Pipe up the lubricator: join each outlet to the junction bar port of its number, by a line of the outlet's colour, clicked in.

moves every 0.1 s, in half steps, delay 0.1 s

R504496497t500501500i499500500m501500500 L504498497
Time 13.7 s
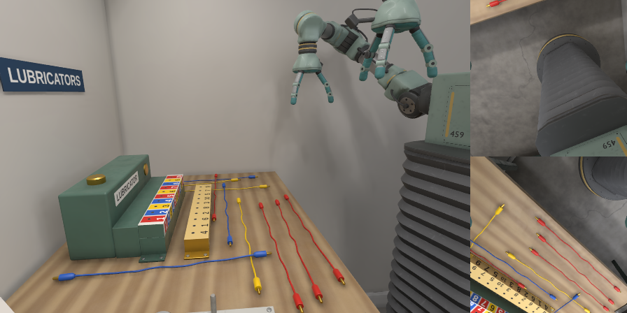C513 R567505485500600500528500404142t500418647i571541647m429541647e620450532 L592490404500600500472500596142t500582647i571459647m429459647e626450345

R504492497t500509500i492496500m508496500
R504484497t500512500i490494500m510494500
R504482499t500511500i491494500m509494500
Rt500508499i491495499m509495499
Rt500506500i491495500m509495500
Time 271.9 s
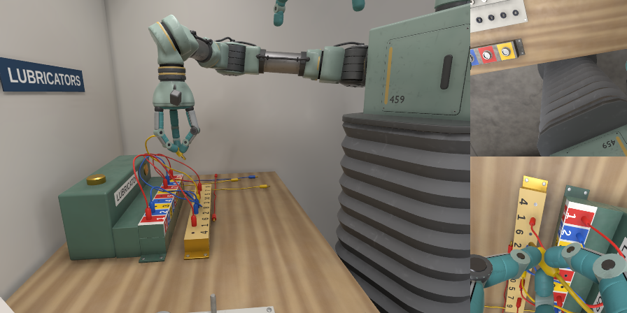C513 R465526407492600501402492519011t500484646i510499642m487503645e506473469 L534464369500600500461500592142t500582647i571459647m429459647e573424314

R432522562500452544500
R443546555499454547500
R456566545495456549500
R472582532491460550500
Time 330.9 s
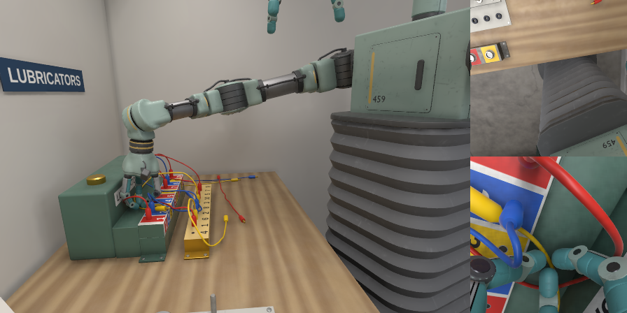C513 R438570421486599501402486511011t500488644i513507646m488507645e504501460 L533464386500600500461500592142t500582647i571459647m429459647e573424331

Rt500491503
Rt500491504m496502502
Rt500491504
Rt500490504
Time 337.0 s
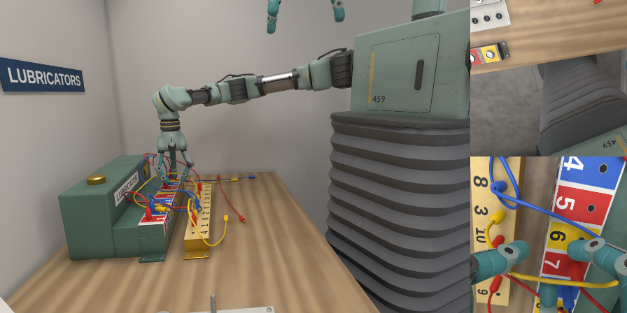C513 R456561453500600500404500529040t500472646i524514647m476514647e509496499 L533464386500600500461500592142t500582647i571459647m429459647e573424331

hold
Rt500504500i496498500m505497500
hold
Rt500504500i496498500m505497500
Rt500504500i496498500m505497500
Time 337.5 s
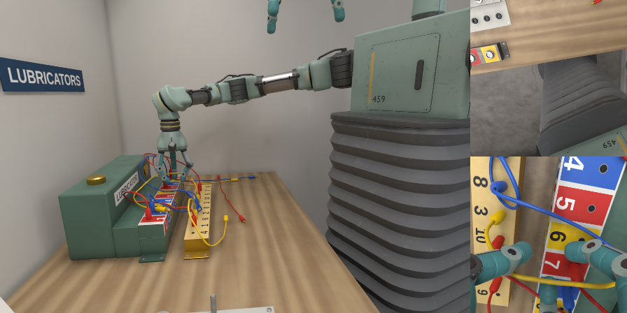C513 R456561453500600500404500529033t500475646i521512647m479512647e509496499 L533464386500600500461500592142t500582647i571459647m429459647e573424331

Rt500504500i496498500m505497500
Rt500504500i496498500m505497500
Rt500504500i496497500m505497499
Rt500504500i496497500m505497499
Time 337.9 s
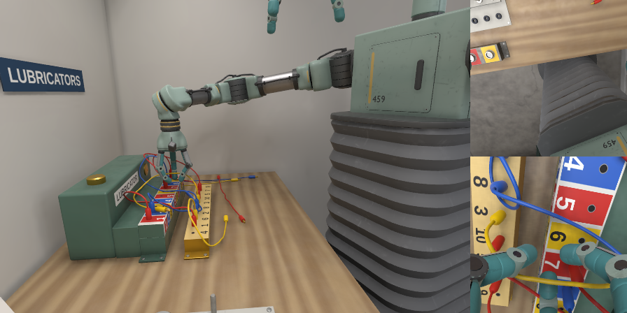C513 R456561453500600500404500529021t500481646i517510647m486508647e509496499 L533464386500600500461500592142t500582647i571459647m429459647e573424331

Rt500504500i496497500m505497500
Rt500504500i495498500m504498500
Rt500504500i495498500m504498500
Rt500504500i495498500m505497500
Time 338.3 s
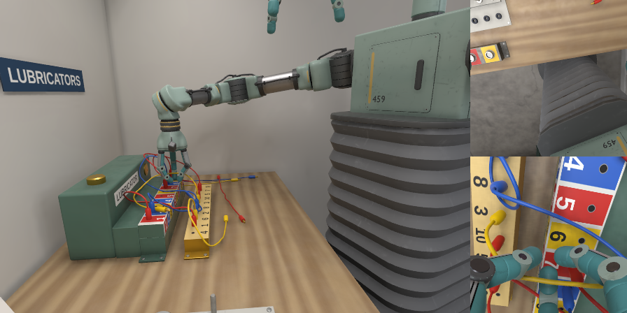C513 R456561453500600500404500529011t500485646i512507647m490506647e509496499 L533464386500600500461500592142t500582647i571459647m429459647e573424331

Rt500504500i495497500
Rt500504500i495497500m505497500
Rt500504501i495497500
Rt500505500
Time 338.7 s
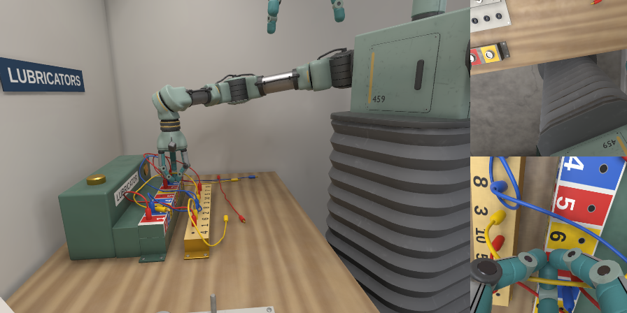C513 R456561453500600500404500529001t500490647i508504648m494503648e509496499 L533464386500600500461500592142t500582647i571459647m429459647e573424331

Rt500506500i496498499
Rt500504498i493496497m506497497
Rt500505497i492495496m507496496
Ri494496496m506497496
Ri493496496m507496496
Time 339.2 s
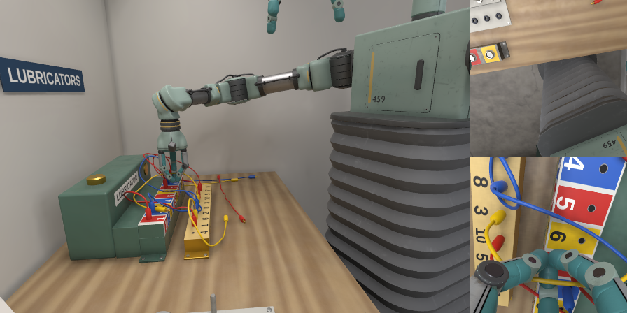C513 R456561453500600500404500529000t500492647i506504648m494503648e509496499 L533464386500600500461500592142t500582647i571459647m429459647e573424331

hold
R502490500
R498480498
R492468497500498502500
R487456496501496504500
R483444496503494508500t500510495i486491491m515491491
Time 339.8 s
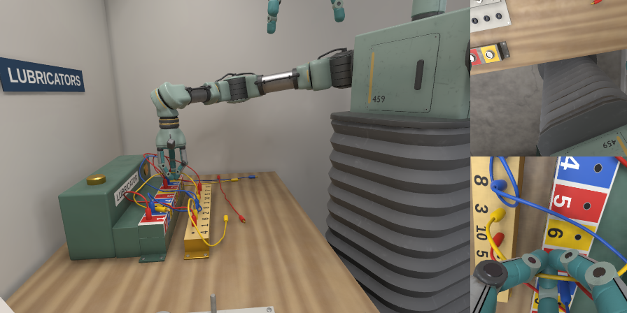C513 R455559453500600500404500529000t500492647i506504648m494503648e509495498 L533464386500600500461500592142t500582647i571459647m429459647e573424331

R483436494504494512500t500522486i471483476m530483476
R483430494504492514500t500532475i460477458m541477458
R483428494504492516500t500533474i460478456m541477456
R483428494505490518500
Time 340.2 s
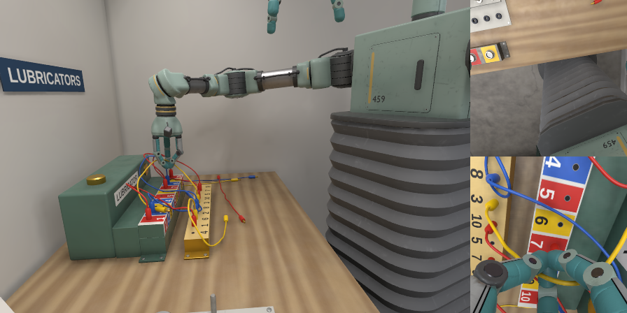C513 R451549452494600502403493525000t500493646i505502647m495502647e508490498 L533464386500600500461500592142t500582647i571459647m429459647e573424331

R485428494503490518500
R487428494503488518500i461478457
R487426492503488520500
R487426492503488520500
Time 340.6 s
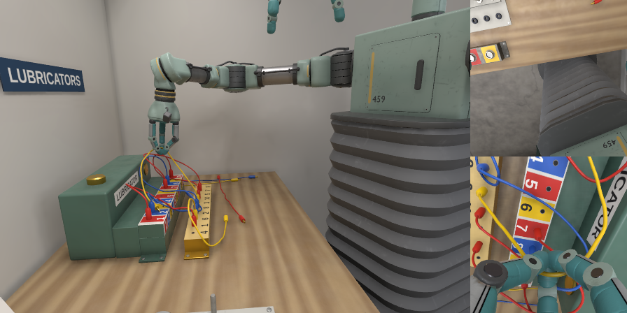C513 R448537452484599503403483519000t500493646i505502647m495501647e508485499 L533464386500600500461500592142t500582647i571459647m429459647e573424331

R489422492503490520500
R495422491503490520500
R499420490503490520500
R503420490503488518500
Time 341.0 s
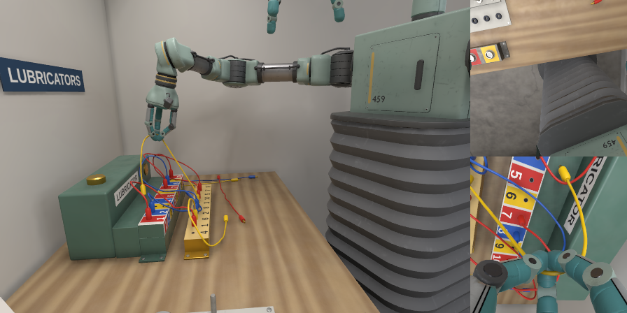C513 R446526450472596504405472512000t500493646i504502647m495501648e509481500 L533464386500600500461500592142t500582647i571459647m429459647e573424331

R505416489501490518500
R506416489500490516500
R508414489500492516500
R508418489500492514500
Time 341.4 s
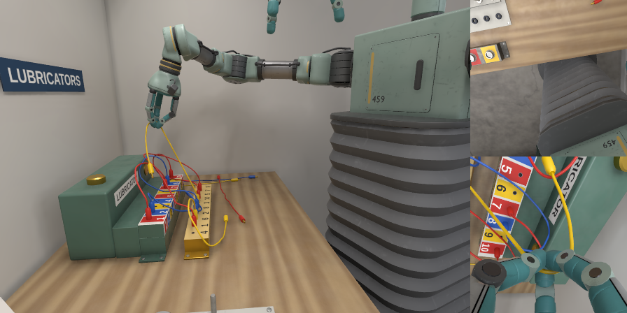C513 R446516449464593503407464506000t500491647i504500646m494498648e510477501 L533464386500600500461500592142t500582647i571459647m429459647e573424331

R509424491500496512500t500536473m542481455
R509442493
R505458495
R503474495500498502500
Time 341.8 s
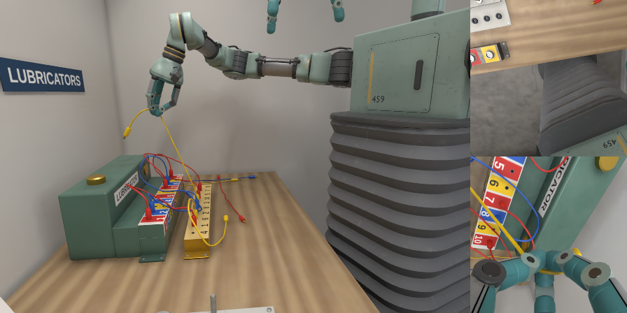C513 R447507448458591502409458504000t500491647i504500647m494499648e511472502 L533464386500600500461500592142t500582647i571459647m429459647e573424331

hold
hold
R502488500
hold
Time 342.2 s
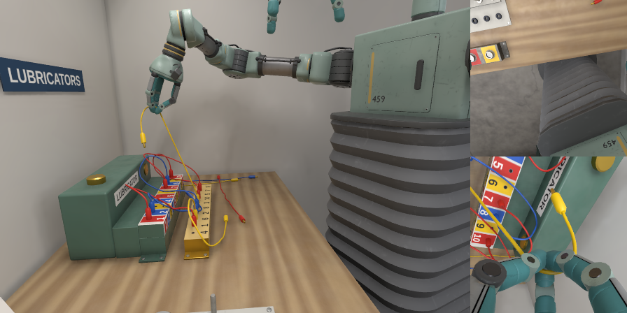C513 R447507447458591501409458503000t500491647i504500647m494499648e510472502 L533464386500600500461500592142t500582647i571459647m429459647e573424331

hold
hold
hold
hold
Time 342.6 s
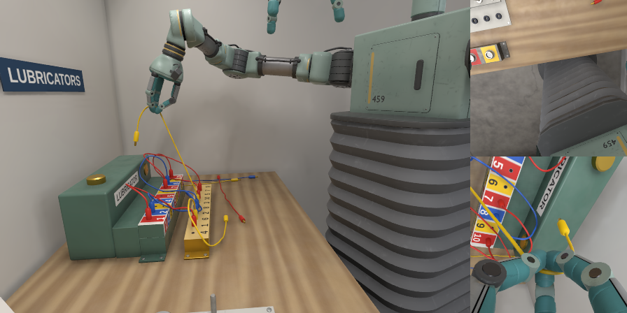C513 R447506447458591501409458503000t500491647i504500647m494499648e510472502 L533464386500600500461500592142t500582647i571459647m429459647e573424331

hold
hold
hold
hold
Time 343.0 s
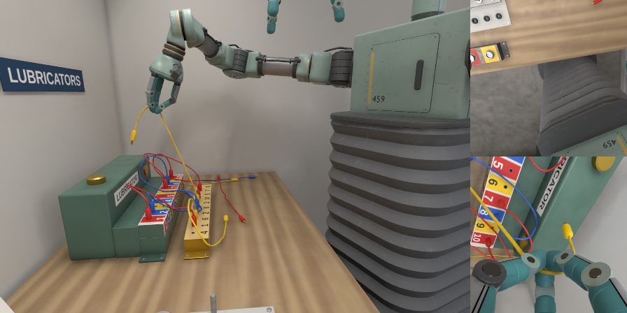C513 R447506447458591501409458503000t500491647i504500647m494499648e510472502 L533464386500600500461500592142t500582647i571459647m429459647e573424331

hold
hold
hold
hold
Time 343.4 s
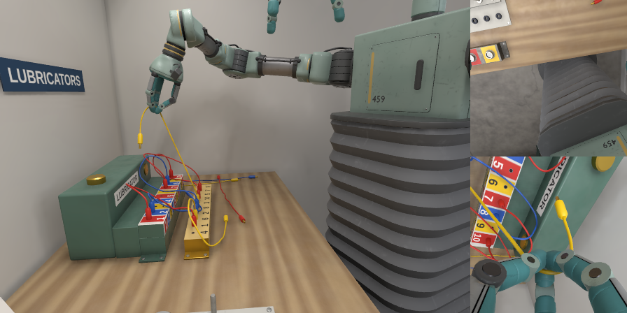C513 R447506447458591501409458503000t500491647i504500647m494499648e510472502 L533464386500600500461500592142t500582647i571459647m429459647e573424331

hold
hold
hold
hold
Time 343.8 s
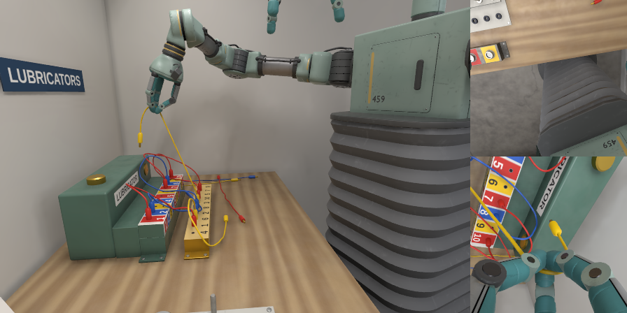C513 R447506447458591501409458503000t500491647i504500647m494499648e510472502 L533464386500600500461500592142t500582647i571459647m429459647e573424331

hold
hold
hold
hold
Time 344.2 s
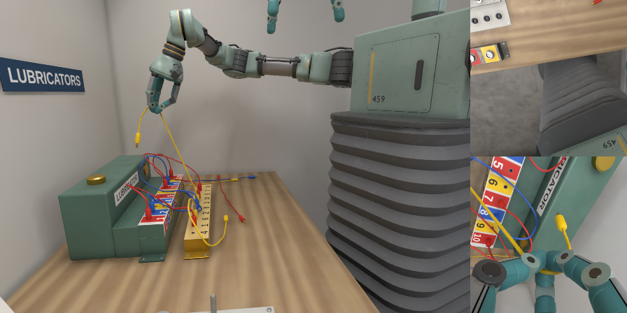C513 R447506447458591501409458503000t500491647i504500647m494499648e510472502 L533464386500600500461500592142t500582647i571459647m429459647e573424331

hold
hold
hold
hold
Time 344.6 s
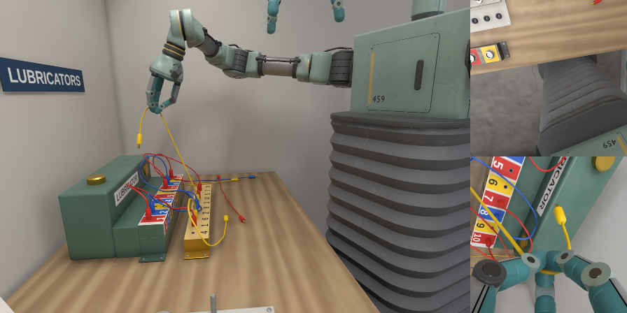C513 R447506447458591501409458503000t500491647i504500647m494499648e510472502 L533464386500600500461500592142t500582647i571459647m429459647e573424331

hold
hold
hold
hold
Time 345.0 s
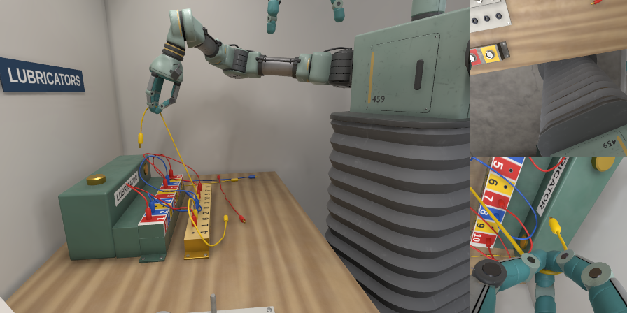C513 R447506447458591501409458503000t500491647i504500647m494499648e510472502 L533464386500600500461500592142t500582647i571459647m429459647e573424331

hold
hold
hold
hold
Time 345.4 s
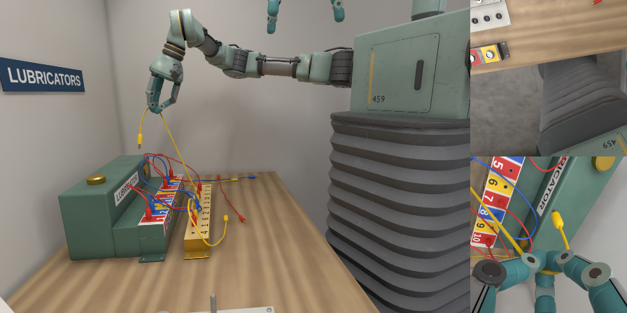C513 R447506447458591501409458503000t500491647i504500647m494499648e510472502 L533464386500600500461500592142t500582647i571459647m429459647e573424331

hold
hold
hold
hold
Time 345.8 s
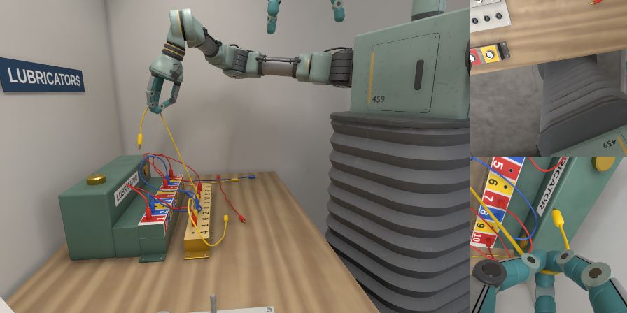C513 R447506447458591501409458503000t500491647i504500647m494499648e510472502 L533464386500600500461500592142t500582647i571459647m429459647e573424331

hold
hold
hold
R514490498500498500500
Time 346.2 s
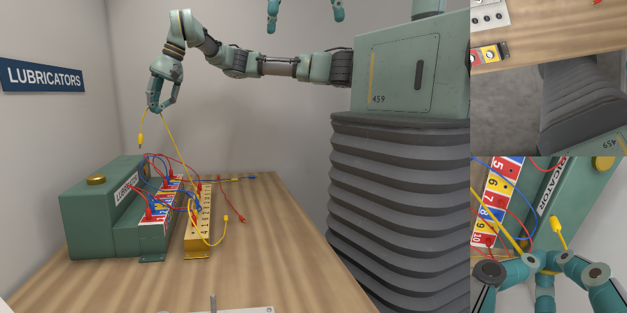C513 R447506447458591501409458503000t500491647i504500647m494499648e510472502 L533464386500600500461500592142t500582647i571459647m429459647e573424331

R526490498500494498500
R542492500501490494500
R553494500501486492500
R566498498502480488500
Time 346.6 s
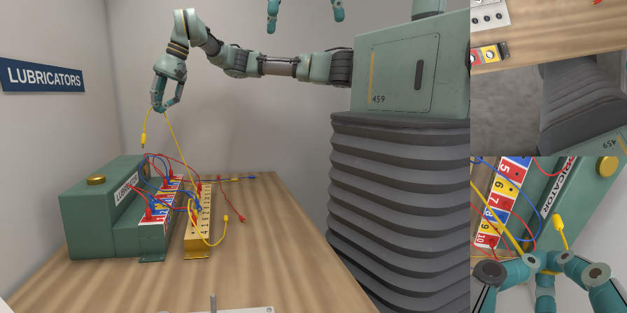C513 R451506447460592500408460500000t500492647i504501647m494500648e511472503 L533464386500600500461500592142t500582647i571459647m429459647e573424331

R577502499502476486500
R583506498502472484500t500534474
R587508498504468483500
R586510494504466483500
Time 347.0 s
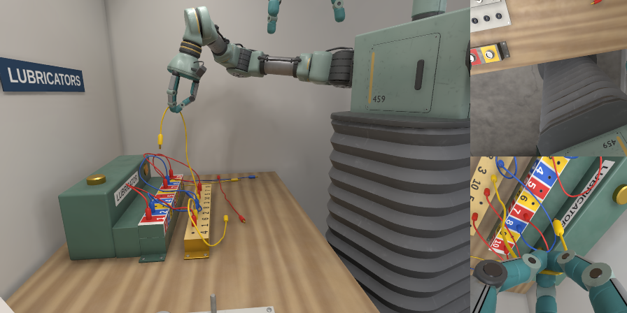C513 R463507447467594495407467486000t500492647i504501647m494500648e514471508 L533464386500600500461500592142t500582647i571459647m429459647e573424331

R588512491506464483500
R585514488506462483500
R587516485506460485500
R584518482506460487500
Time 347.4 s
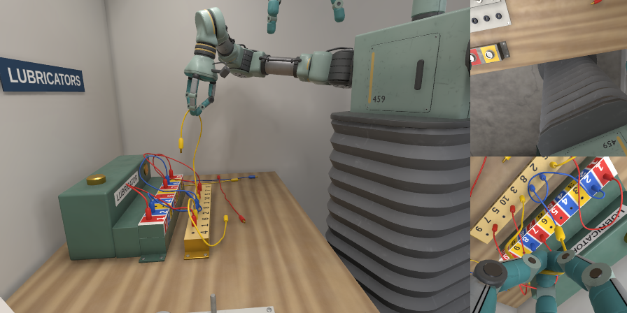C513 R477510445478597492409476466000t500492647i504501647m494500648e516471512 L533464386500600500461500592142t500582647i571459647m429459647e573424331

R584520480506460489500
R581522476506458489500
R579526474507456491500
R577528471505456491500
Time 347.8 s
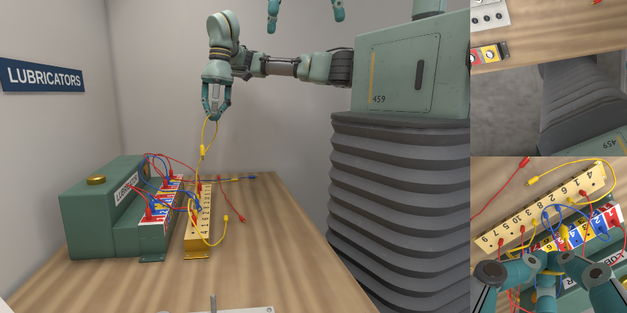C513 R491514441486599491419484444000t500492647i504501647m494500648e516472512 L533464386500600500461500592142t500582647i571459647m429459647e573424331

R576530467505458493500e485522478
R574532465505458493500e482524472
R571536463505458495500e479526467
R570538464506458497500e478526461
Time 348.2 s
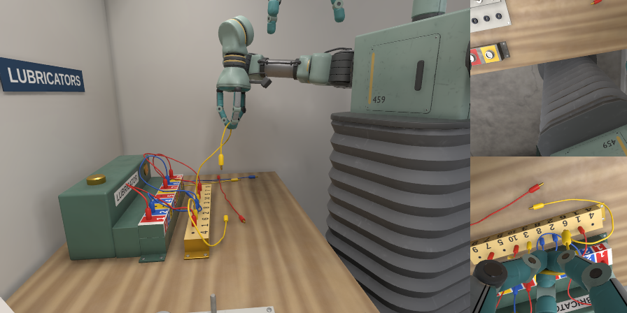C513 R503519436492599492435489425000t500492647i504501647m494500648e514474509 L533464386500600500461500592142t500582647i571459647m429459647e573424331

R568542464504460497500
R568546466506460497500
R566548468505462495500
R564550468506462497500
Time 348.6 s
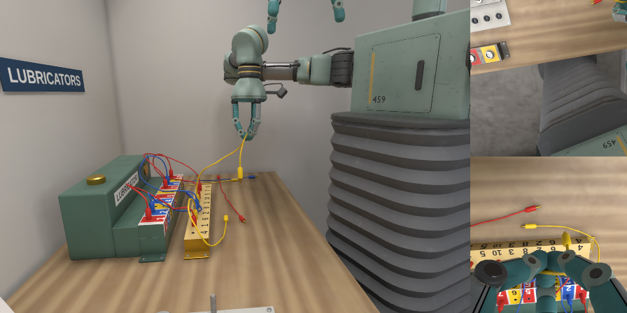C513 R514527430496600493455492411000t500492647i504501647m494500648e510479503 L533464386500600500461500592142t500582647i571459647m429459647e573424331

R562556471506464497500
R559558473506466497500
R557560474506468497500
R553562476506470497500e490560447
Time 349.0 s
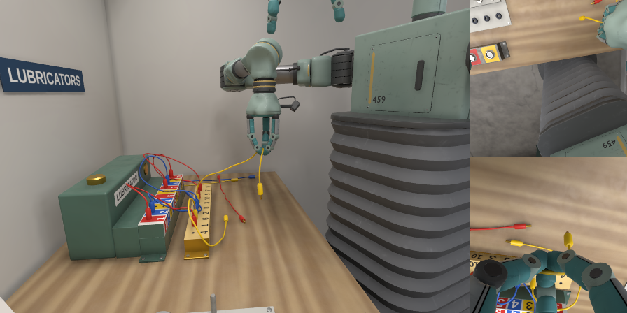C513 R525538424499600497476497403000t500492647i504501647m494500648e506486492 L533464386500600500461500592142t500582647i571459647m429459647e573424332

R551564478506474499500
R544560482504480499500
R538552486504488499500
R531540489502494500500
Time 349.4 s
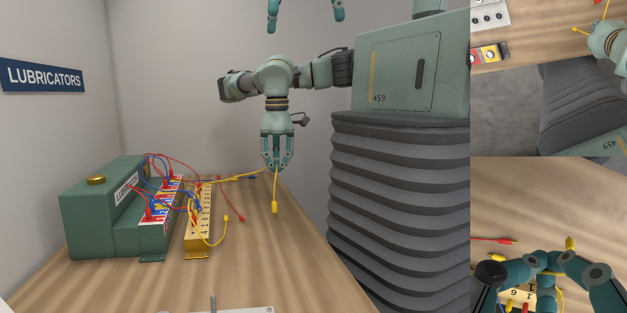C513 R532549421500600500489500401000t500492647i504501647m494500648e505496484 L533464386500600500461500592142t500582647i571459647m429459647e573424331

R523526493
R515514494
hold
hold
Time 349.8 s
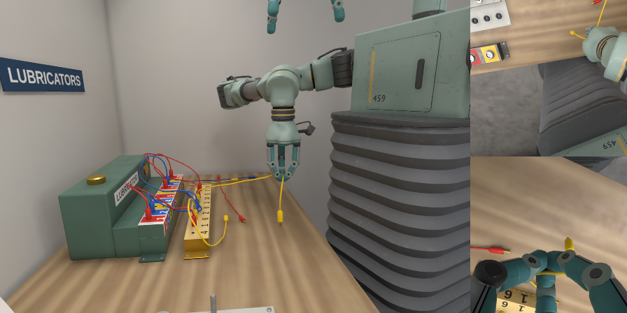C513 R535553420500600500490500400000t500492647i504501647m494500648e505499482 L533464386500600500461500592142t500582647i571459647m429459647e573424331

hold
hold
hold
hold
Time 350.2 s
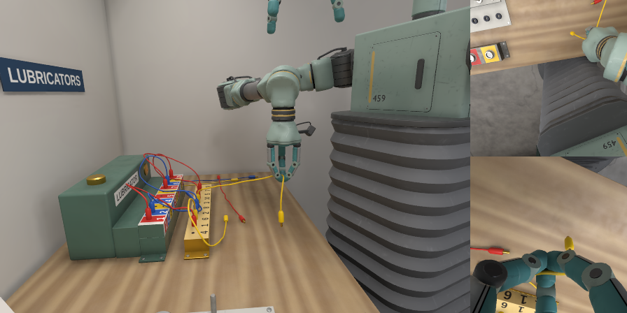C513 R535553420500600500490500400000t500492647i504501647m494500648e505499482 L533464386500600500461500592142t500582647i571459647m429459647e573424331

hold
hold
hold
hold
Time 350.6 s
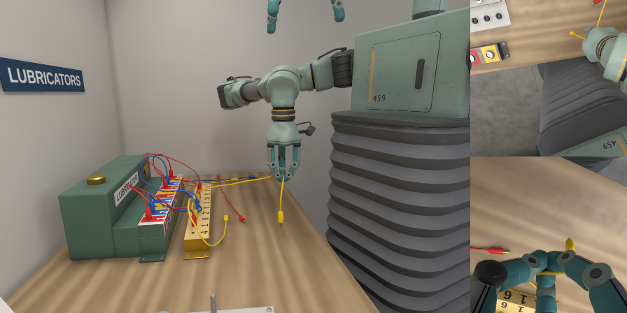C513 R535553420500600500490500400000t500492647i504501647m494500648e505499482 L533464386500600500461500592142t500582647i571459647m429459647e573424331

hold
R504496499
R504492499500498502500
hold
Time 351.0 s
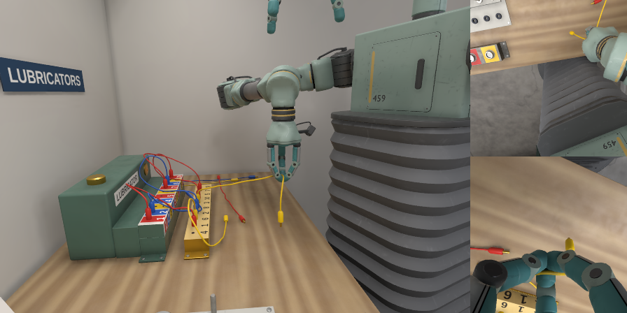C513 R535553420500600500490500400000t500492647i504501647m494500648e505499482 L533464386500600500461500592142t500582647i571459647m429459647e573424331

R504514499
R504540499
R502552500e514558510
R497546505
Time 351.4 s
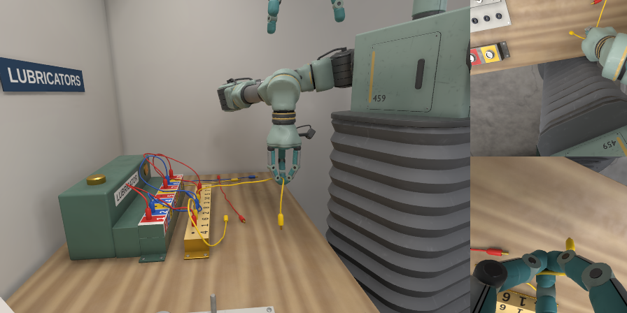C513 R535556420500600500491500400000t500492647i504501647m494500648e505501482 L533464386500600500461500592142t500582647i571459647m429459647e573424331

R476538518
R455536535
R436550550
R431566556
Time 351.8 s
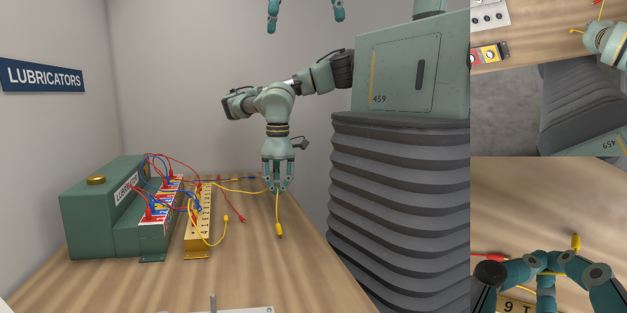C513 R529565425500600500491500400000t500492647i504501647m494500648e510509491 L533464386500600500461500592142t500582647i571459647m429459647e573424331

R435580554
R444580544
R464556529e533540536
Re518524516
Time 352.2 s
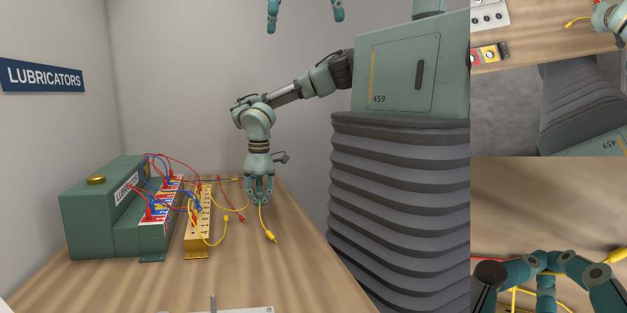C513 R519577433500600500491500400000t500492647i504501647m494500648e516516501 L533464387500600500461500592142t500582647i571459647m429459647e573424331

hold
hold
hold
hold
